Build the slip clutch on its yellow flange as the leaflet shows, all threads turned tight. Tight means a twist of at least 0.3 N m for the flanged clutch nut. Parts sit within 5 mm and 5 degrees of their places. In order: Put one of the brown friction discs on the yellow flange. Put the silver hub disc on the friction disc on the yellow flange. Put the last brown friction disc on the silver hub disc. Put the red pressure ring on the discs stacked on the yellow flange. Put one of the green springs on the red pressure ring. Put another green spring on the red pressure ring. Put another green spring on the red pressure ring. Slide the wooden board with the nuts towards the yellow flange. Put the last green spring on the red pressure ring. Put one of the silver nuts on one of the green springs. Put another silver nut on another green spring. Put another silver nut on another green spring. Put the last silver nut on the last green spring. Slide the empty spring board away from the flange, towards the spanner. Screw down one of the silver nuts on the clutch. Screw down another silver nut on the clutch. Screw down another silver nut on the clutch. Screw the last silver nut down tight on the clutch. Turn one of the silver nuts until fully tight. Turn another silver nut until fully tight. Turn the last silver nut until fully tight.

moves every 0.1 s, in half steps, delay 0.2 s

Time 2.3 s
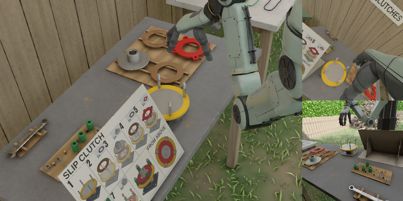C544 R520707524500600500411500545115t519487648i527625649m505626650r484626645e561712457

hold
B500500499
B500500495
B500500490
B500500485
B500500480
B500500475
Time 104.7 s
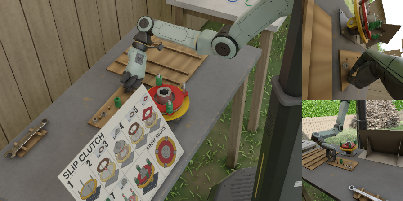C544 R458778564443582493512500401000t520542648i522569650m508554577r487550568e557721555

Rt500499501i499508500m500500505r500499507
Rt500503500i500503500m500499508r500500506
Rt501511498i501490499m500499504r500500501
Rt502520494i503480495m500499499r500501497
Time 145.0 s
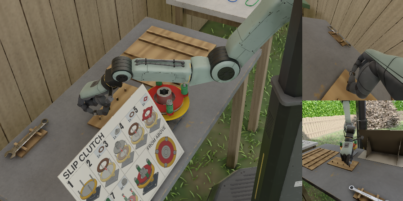C544 R432771523498600500405498532007t522537629i524572631m508553578r487550570e549722523

R572438526500484498500
R582440525500482498500
R592444522500480498500
R606452519500476498500
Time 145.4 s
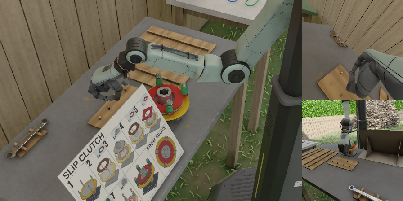C544 R446758528497600500403497523007t522537629i524572631m508554578r487550569e560728526

R618460514500472498500
R625472509500468496500
R627482505500466496500
R627492501500466496500
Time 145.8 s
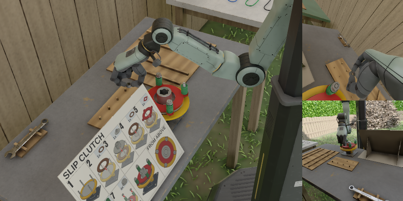C544 R469747532496600500400496506007t522537629i524572631m508554578r487550569e575734529

R624496497500468496500
R618500496500470498500
R604502497500472498500
R578502497500478496500
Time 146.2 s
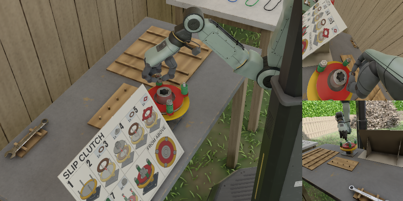C544 R496744531497600500402497481007t522537629i524572631m508554578r487550569e595739529

R548502498500486496500
R520502500
hold
R500502500
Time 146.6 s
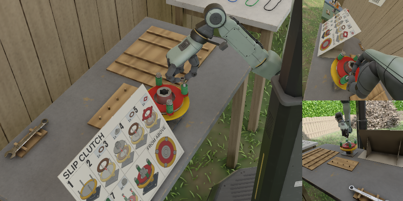C544 R514744530497600499406497465007t522537629i524572631m508554578r487550569e608739526

hold
R500504500t501505498i501495498r500501500
R500512500m500500499
R500522500r499501499
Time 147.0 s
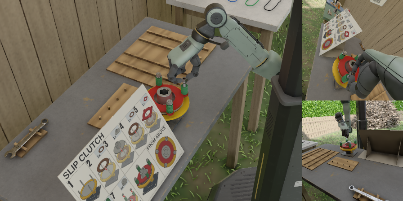C544 R515744531498600499407498464007t522537629i524572631m508554578r487550569e608739526

R500524500m500500498
R500518500
R502510500
hold
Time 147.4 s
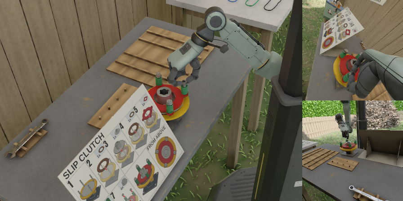C544 R515748531498600499407498465007t523537629i525572631m508554577r486551568e610739525

hold
Rt500503499i500496499
R500500500t500501500i500499500
Rt500499500i500501500
R500498500
Rt500498500i500502500
Rt500498500i500503500m500500501r500499501
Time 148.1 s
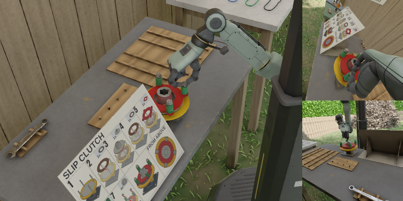C544 R515749531498600499407498465008t522536629i524572631m508554576r486551568e611739525

Rt500495500i499507500m500499507r500498506
Ri499507500m500498509r501497508
Rt500498500m500498509r501498508
Rm500500507r500499506
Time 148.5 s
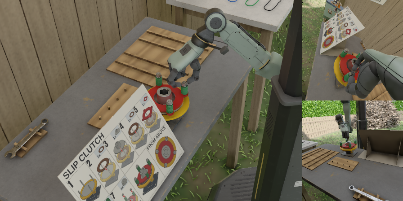C544 R515749530498600499407498465014t522532629i524577631m508553580r486550571e611739525

R500488500m500501505r500500504
R498466500500498500500
R485458507502490504500
R462466519505478510500
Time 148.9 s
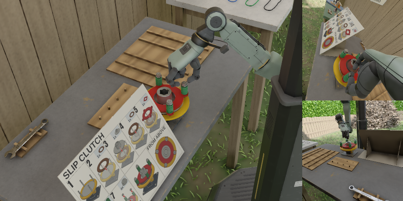C544 R515747530498600499407498464016t522532629i523581631m508552589r486548579e610739525

R442484531509468515500
R431496538512460519500
R425506541512456521500
R423512543510456523500
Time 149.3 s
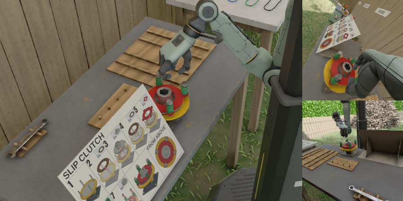C544 R505741536489599503416492447016t522532629i523581631m508553589r487548579e599739529

R421520543510456523500
R422530545512456523500
R424540545512456523500
R427548540512458523500
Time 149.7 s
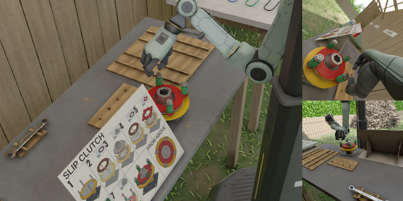C544 R487744545471596505441486421016t522532629i523581631m508553589r487548579e586737537

R431550538510462521500
R437552536510466517500
R443552533510470517500
R446552531509472515500
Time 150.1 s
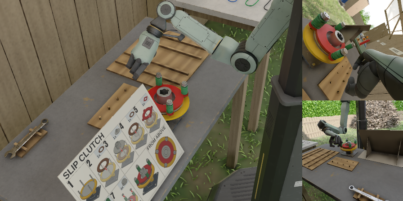C544 R470755555455590500471486405016t522532629i523581631m508553589r487548579e573732545

R452550528509472515500
R458548526507474513500
R471546519507480509500
R485542509505488508500
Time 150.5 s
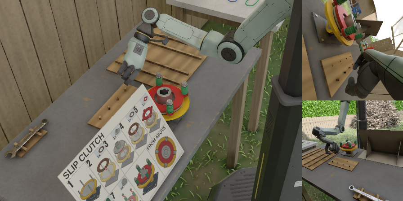C544 R458766561446584494495490401016t522532629i523581631m508553589r487548579e562725552

R496526502502494504500
R502508500502498502500
hold
hold
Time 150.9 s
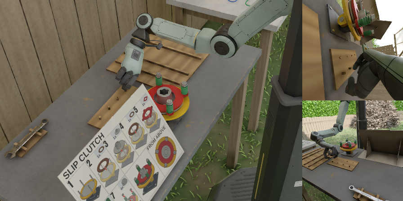C544 R455773563443582491504492400016t522532629i523581631m508553589r487548579e556721556

R498512498
R498524498
R500530498
R500532500
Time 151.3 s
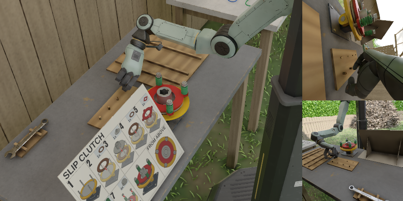C544 R455775563443582492504493400016t522532629i523581631m508553589r487548579e556721555

R500528500
R500520500t500502500i500498500
Rt500505500i500494500
hold
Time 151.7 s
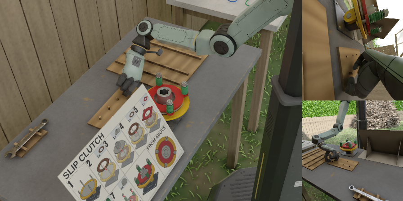C544 R455781563443582492504492400016t522532629i523581631m508553589r487548579e556720556

Ri500494499
R500502500t500502500i501494500
Ri501495500
Rt500502500i500495500
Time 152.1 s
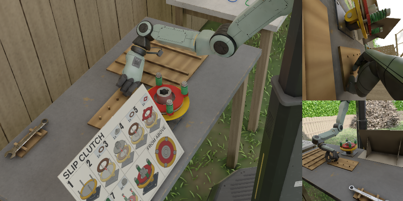C544 R455782563443582492503493400008t522536629i524574631m508553589r487548579e556720556

Rt500503500i500495500
Rt500503500i500495500
Rt500504500i500495500
Rt500504500i500499500
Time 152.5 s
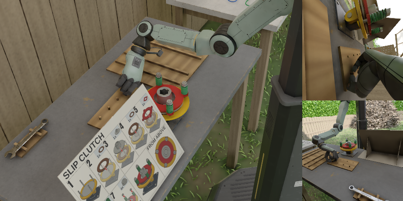C544 R455782563443582492504493400003t522539628i524569631m508553589r487548579e555720556

Rt500504500i500500499
Rt500501499i500497498
Rt501504497i501492496m500500498r500500498
Rt501508495i502488494m500500496r500500496
Rt501510495i502488494
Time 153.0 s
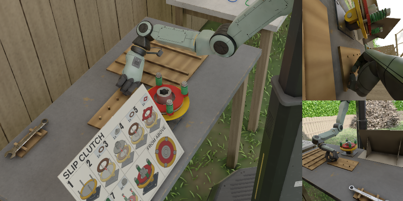C544 R455782563443582492503493400000t522543629i524568631m508553589r487548579e555720556

Rm500500496r500500496
Rt502511495i502490495m500500496r500500497
Rm500500496r500500497
Rm500500496r500501497
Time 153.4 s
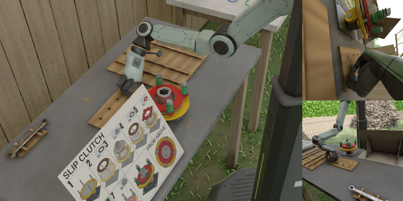C544 R455782563443582492503493400000t522543628i525565630m508553585r487548575e555720556

hold
R500500496m500500496r500501497
R490500481500502500500
R479502464t501509496i502491496m500501497r500501497
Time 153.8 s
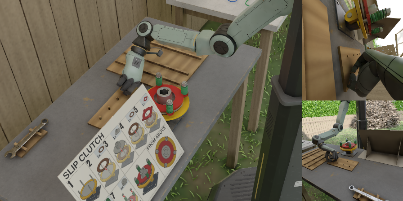C544 R455782563443582492503493400000t522543628i525565630m508553580r487549571e555720556

R470502452500504500500t501510496m500501498
R467502447t501509496r500501498
R467502445500504500500t501510495r500502499
R469502444500504500500t502511495i501490495
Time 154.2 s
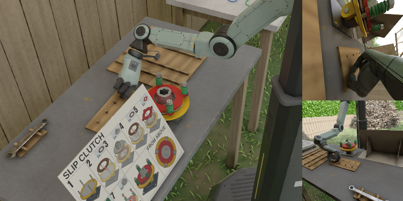C544 R451782556443582493501492400000t522543628i526565630m508554577r487550568e554720553

R469502444500504500500
R469502446500504500500
R472502450500504502500
R476502458
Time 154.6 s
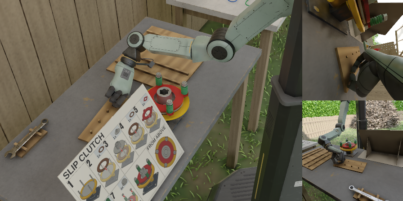C544 R444782545443582494499492400000t522543628i526564630m508554576r487552567e551720548

R486502477500502500500
R495502492
hold
hold
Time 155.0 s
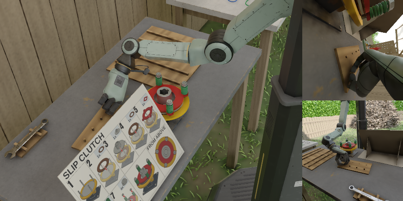C544 R439782537443582496497493400000t522542628i526564630m508554576r487552567e549719545

R488502481500502502500
R477502464500504500500
R472502456500504500500
R470502454500506500500
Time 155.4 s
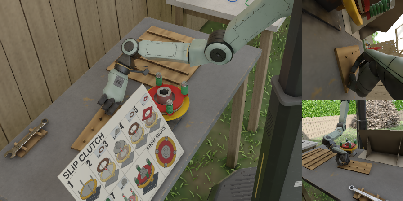C544 R438782535442582496496492400000t522542628i526564630m508554576r487552567e548719544

R472502452500506500500
R472502452502506502500t503512494i501492496
R472502454502506502500
R472502456500506500500
